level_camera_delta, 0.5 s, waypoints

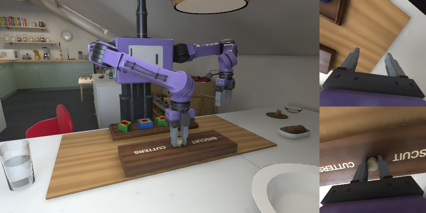R 72 308 619, 0 100 0, 93 0 36, 29. L 324 237 917, 0 100 0, 78 0 63, 70. Base. Camera 366, 0 27 96, 100 -1 0

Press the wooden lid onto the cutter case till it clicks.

R484440539500500500471 L500500500 B500500500
